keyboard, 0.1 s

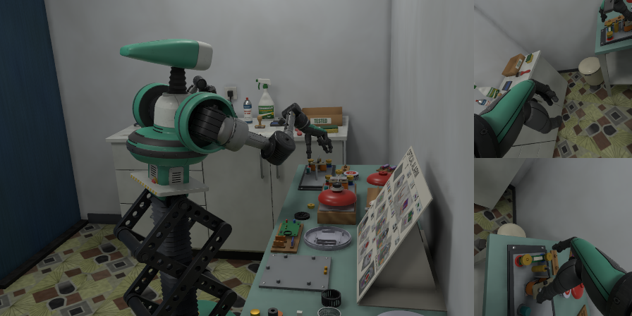R 308 569 1976, 18 95 -23, 81 -1 59, 96, tips 15 -12 123, 23 103 125, 6 105 125, -10 40 66, -21 38 59. L -83 456 2197, 0 100 1, -90 0 -43, 30, tips 15 -24 125, 24 -69 126, 6 -69 125, -10 -41 66, -21 -39 59. Base. Camera 648, -2 28 96, 100 7 0

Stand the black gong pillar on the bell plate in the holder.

R> d1 r2 s7 index 0 -2 1 middle 0 -1 0
